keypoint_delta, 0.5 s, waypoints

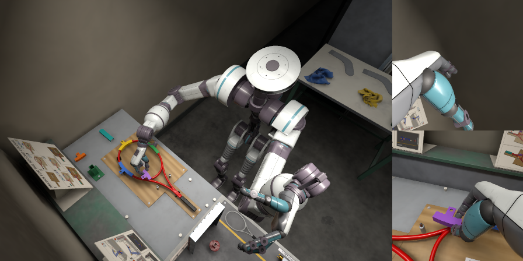R -260 1477 674, 27 91 -30, -73 -1 -68, 5, tips 21 40 153, 24 75 154, 9 55 78. L 169 691 180, -99 -16 -3, 2 -31 95, 119, tips 21 14 152, 30 -130 154, 6 -130 154. Base. Camera 1596, 4 83 56, 100 -5 0

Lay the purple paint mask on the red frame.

R546529440519497546544498541t501512496i502487496m500500500 L500500500t500500500i500500500m500500500 B500500500
